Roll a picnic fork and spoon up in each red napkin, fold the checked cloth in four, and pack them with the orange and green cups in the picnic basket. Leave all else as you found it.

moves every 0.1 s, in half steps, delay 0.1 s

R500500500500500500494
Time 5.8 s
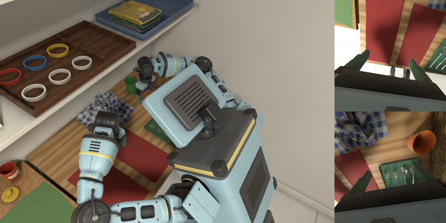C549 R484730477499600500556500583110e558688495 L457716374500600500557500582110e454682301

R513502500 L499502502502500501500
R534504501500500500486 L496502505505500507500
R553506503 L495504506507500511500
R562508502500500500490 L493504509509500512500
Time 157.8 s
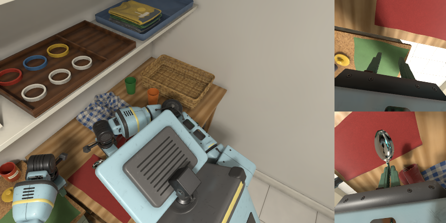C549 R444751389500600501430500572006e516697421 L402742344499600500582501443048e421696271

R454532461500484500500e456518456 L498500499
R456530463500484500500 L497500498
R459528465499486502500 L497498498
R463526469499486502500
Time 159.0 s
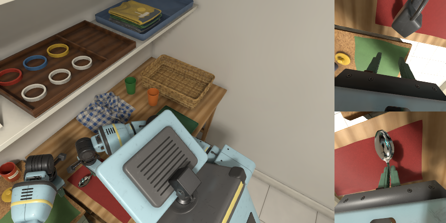C549 R428763376500600501418500557006e500705403 L401741344499600500582501443048e421696270

R495518503
R496518505
R498518503
hold
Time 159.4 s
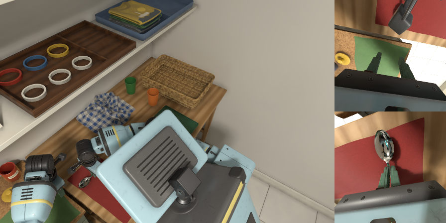C549 R427767377500600501418500557006e500708402 L401741344499600500582501443048e421696270

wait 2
R500500500
hold
R500504500
R500506500
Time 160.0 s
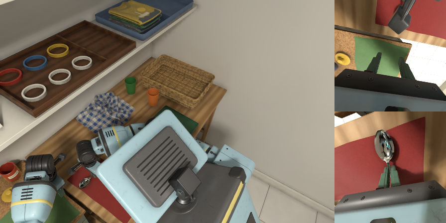C549 R427768377500600501418500557006e500709402 L401741344499600500582501443048e421696270

R499506502
R499506502
R500508500
R500508500
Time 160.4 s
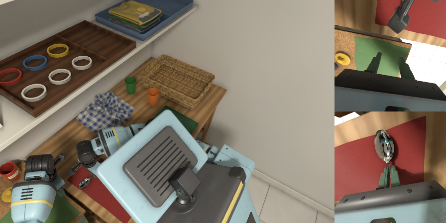C549 R427769377500600501418500557006e500710402 L401741344499600500582501443048e421696270

hold
R500500500
hold
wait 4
R500500500500500500510
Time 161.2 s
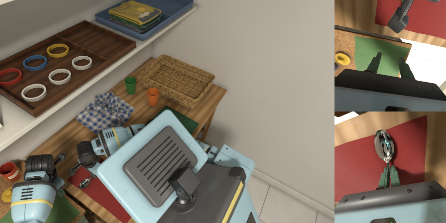C549 R427770377500600501418500557006e500710402 L401741344499600500582501443048e421696270

R500500500500500500506
hold
hold
R500500500500500500512
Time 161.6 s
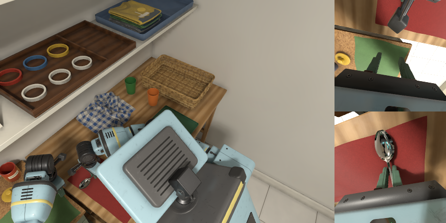C549 R427770377500600501418500557012e500710402 L401741344499600500582501443048e421696270

hold
hold
hold
hold
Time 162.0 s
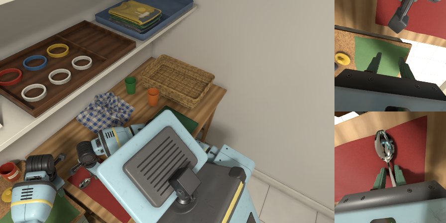C549 R427770377500600501418500557024e500710402 L401741344499600500582501443048e421696270

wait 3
R500478500
R502454501
R502446504
R505454504500502500500
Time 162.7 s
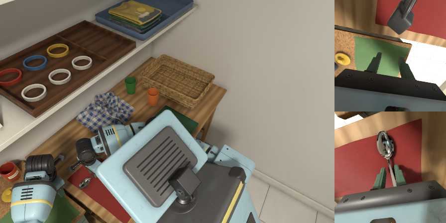C549 R427763377500600501418500557024e500708402 L401741344499600500582501443048e421696270

R513464510500512500500
R523472516500520500503
R539474525498524499500
R554476535498526499500e545478556
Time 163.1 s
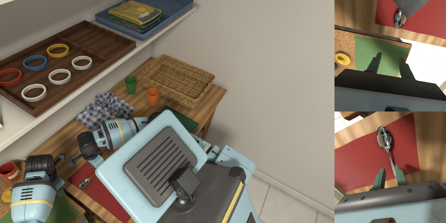C549 R431756380500600500424500565027e502703406 L401741344499600500582501443048e421696270

R568478543500528500500e558476566
R577480548500528500500e567484570
R581484553500528500500e577488568
R580488557498530499503e577488560
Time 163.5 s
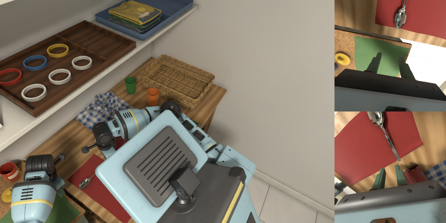C549 R446751390499600500440500580027e515699420 L401741344499600500582501443048e421696270

R574494555498530499500
R565498550500530497500
R560500550501532498500
R556500549500532500500
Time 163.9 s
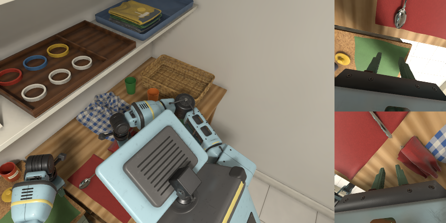C549 R462750402500600500460500592030e531698432 L401741344499600500582501443048e421696270

R556502549500532500500
R553502549501532498500e563500524
R551502548501532498500e561498520
R550500547498532499500e560498517
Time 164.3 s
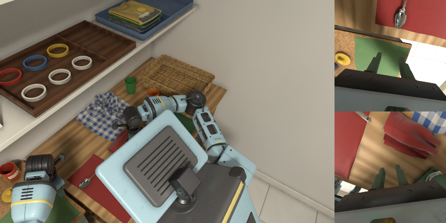C549 R474750412499600500484500599030e545699438 L401741344499600500582501443048e421696270

R549500548498532499500
R547502547501532498500
R547504547501530498500
R544502547500530500500
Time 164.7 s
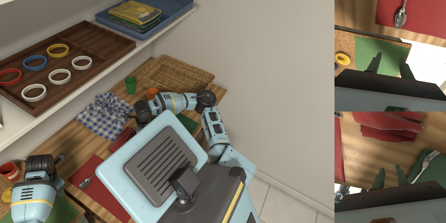C549 R485751423500600500509500600030e558699442 L401741344499600500582501443048e421696270

R543502546500530500500
R541504545500528500500
R540510544500526500500
R536516541501526498500
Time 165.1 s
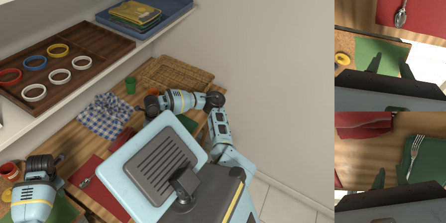C549 R494751433499600499531501595030e570702443 L401741344499600500582501443048e421696270

R535522540501526498500e534506499
R533528539500524500500
R530530533500522500500
R528530532500520500500
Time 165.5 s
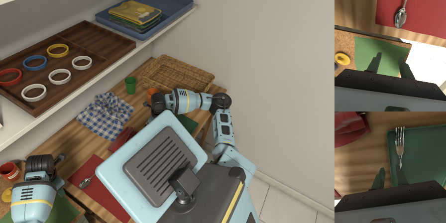C549 R502757442499600500548501588030e579704443 L401741344499600500582501443048e421696270

R524528531500518500500
R522524527500516500500
R513514515
hold
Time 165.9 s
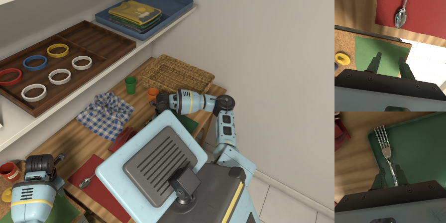C549 R507762448499600499559501581030e584707443 L401741344499600500582501443048e421696270

hold
hold
R498506499
R497512500501500498497
R497516500501498498500
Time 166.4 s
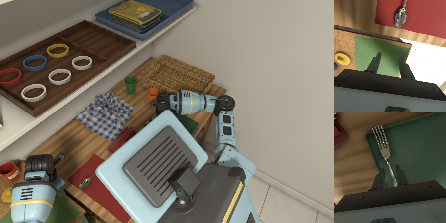C549 R507764448500600500559500581030e584707443 L401741344499600500582501443048e421696270

R496516499
R496516499500498500500
R497518500500498500500
R497516500500498500500
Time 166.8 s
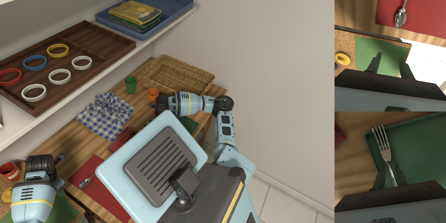C549 R506767448500600500558500582027e583708443 L401741344499600500582501443048e421696270

R496512499500498500500
R498506499
R500502500
hold
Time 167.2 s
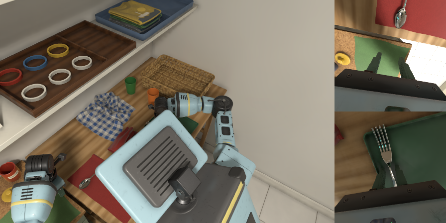C549 R506769448500600500557500582027e582709443 L401741344499600500582501443048e421696270

hold
R500500500500500500486
hold
hold
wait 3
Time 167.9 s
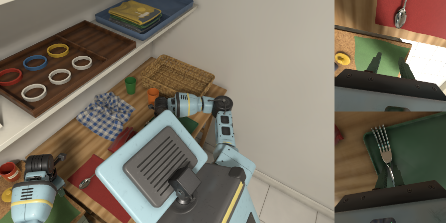C549 R506769448500600500557500582013e582709443 L401741344499600500582501443048e421696270

R500500500500500500487
hold
hold
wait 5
R500478497
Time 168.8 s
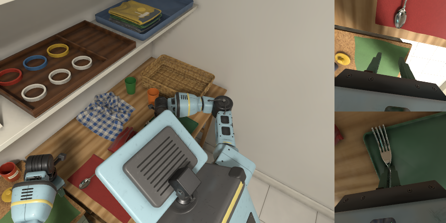C549 R506769448500600500557500582006e582709443 L401741344499600500582501443048e421696270

R500454497e500482500
R498446499e498480499
R497450498e494482498
R493458492500492500500
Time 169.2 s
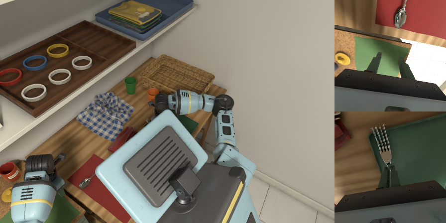C549 R506761448500600500557500582006e583706443 L401741344499600500582501443048e421696270

R490468487500486500500
R480474477500480500500
R467476464500476500500
R457478451500474500500
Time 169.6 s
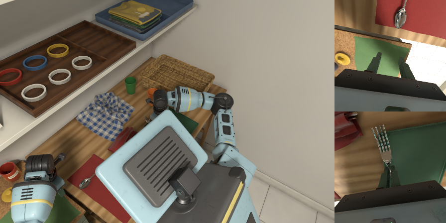C549 R503754445500600500549500587006e580704443 L401741344499600500582501443048e421696270

R449480442500472500500
R445486437500470500500e441480497
R444490436500470500500
R447492441499470502500
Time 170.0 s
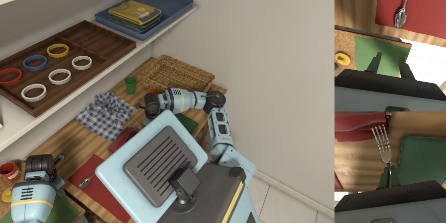C549 R492750432500600501529499596006e568700443 L401741344499600500582501443048e421696270

R449496448499470502500
R453500453500468500500
R456500456500468500500
R456500458500468500500e451494487
